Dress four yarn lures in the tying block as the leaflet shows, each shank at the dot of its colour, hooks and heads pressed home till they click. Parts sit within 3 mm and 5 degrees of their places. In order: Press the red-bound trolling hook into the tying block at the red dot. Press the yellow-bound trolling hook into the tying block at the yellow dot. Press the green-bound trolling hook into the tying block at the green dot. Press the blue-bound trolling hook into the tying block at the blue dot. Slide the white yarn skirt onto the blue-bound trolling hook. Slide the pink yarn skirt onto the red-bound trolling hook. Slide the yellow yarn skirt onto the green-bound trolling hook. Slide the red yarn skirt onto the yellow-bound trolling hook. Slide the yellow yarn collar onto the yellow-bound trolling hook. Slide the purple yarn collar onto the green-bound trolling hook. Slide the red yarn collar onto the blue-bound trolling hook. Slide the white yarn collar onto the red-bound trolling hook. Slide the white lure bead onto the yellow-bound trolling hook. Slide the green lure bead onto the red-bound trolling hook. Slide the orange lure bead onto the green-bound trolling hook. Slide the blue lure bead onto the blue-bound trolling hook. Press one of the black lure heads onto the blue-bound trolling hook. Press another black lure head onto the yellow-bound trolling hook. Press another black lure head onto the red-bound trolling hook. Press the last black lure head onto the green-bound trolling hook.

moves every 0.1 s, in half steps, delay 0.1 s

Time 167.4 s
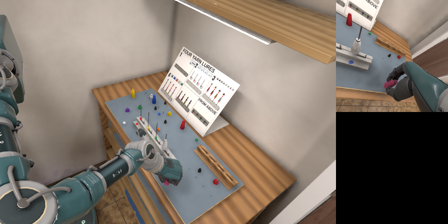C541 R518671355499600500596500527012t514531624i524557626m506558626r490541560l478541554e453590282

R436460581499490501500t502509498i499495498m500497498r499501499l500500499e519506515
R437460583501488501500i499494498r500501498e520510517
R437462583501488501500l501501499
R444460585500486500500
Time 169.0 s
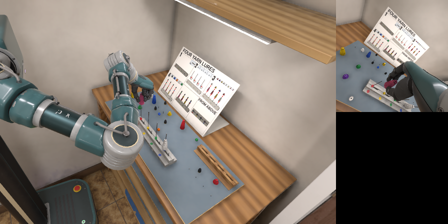C541 R487640431499600499583501556012t515531624i524557626m506558625r490542558l479541553e483604334

R495512515
hold
hold
hold
R499500501
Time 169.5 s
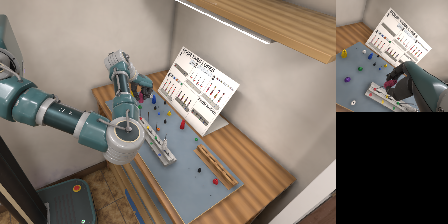C541 R487642434499600499583501556012t515531624i524557626m506558625r490542558l479541553e484606338

R499500501501500499500
R497502500506500500500
R496504498508500500500
R497506497507500499500
R497506500
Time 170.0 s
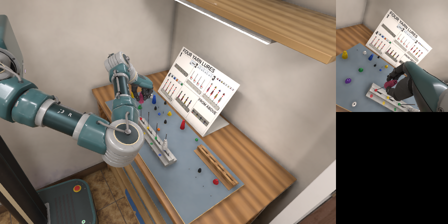C541 R487643434499600503583499556012t515531624i524557626m506558625r490542558l479541553e483606337

R497508503
R497508503
R496508501
R497506500e500496494
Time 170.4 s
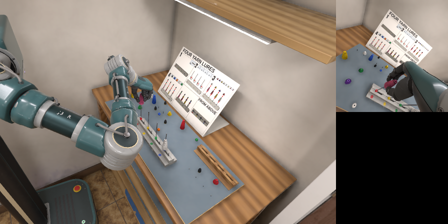C541 R487644434500600504583498556012t515531624i524557626m506558625r490542558l479541553e483608336

R499504501
R499500501500500500500
hold
hold
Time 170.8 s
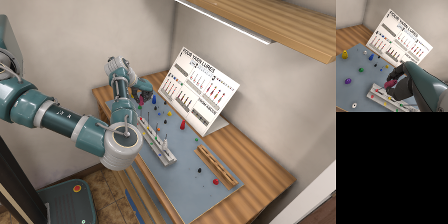C541 R487646434499600504583498556012t515531624i524557626m506558625r490542558l479541553e483607335

R497516500
R497536500
R497556500
R497566500
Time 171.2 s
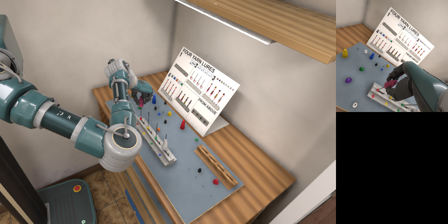C541 R487649434499600504583498556012t515531624i524557626m506558625r490542558l479541553e482609335

R496566501
R496560501500500500500
R496546501e493514498
R497530500
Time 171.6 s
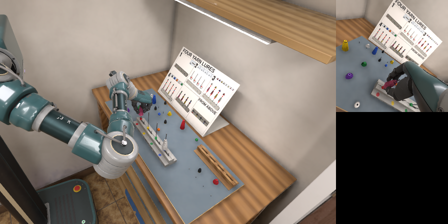C541 R487663434499600504583499556012t515531624i524557626m506558625r490542558l479541553e479615334

R499512501i498493498m500497500l500500499
hold
hold
R497500500
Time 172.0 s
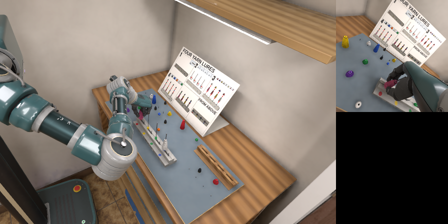C541 R487667434499600504583498556012t515531624i524557626m506558626r490542558l479541552e478616334

hold
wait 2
R497502500
hold
hold
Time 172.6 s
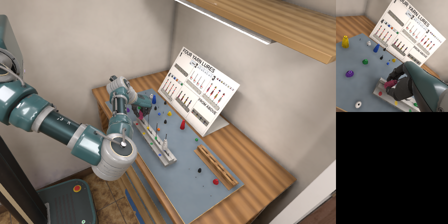C541 R486667434499600504583498556012t515531625i524557626m506558626r490542558l479541552e478616334

R497500500t502507499i499495498m500498499
Rt501502500i500498500m500499500
Rt500499500i500501500m500501500
Rt500499500i500501500m500501500
R497500500t500498500i499502500m500502500
R499496501t500497500i499502500m500503500
R499484501t500495500i500507500m500507500r500500501l500499501
R499464501t500491500i500513499m500511500r500500503l500498503
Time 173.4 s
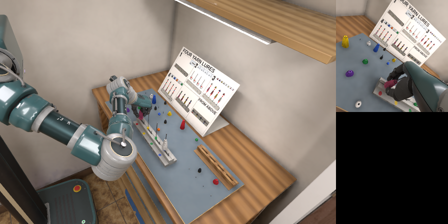C541 R486667433499600504583499556017t514528625i524560627m506561626r490542558l479541552e478616334

R496438501t501488500i500515499m500513500r500499504l501497503
R496420504t501492499m500509499r500499504l501499505
R493418517500498500500t500497499r499500503e520462520
R488434532499496501500i500501500r500500502
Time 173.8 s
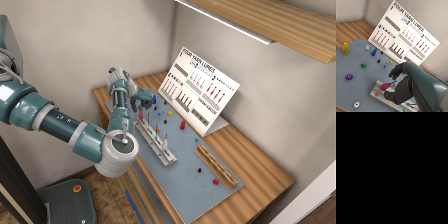C541 R487655434499600504583498556043t515517625i524575626m506574626r490541562l479539556e481612334

R480468558497492500500t500501500r500500502l500500502
R474504579497490500500
R469528592497488500500r500500502
R466536597499486499500r500499501
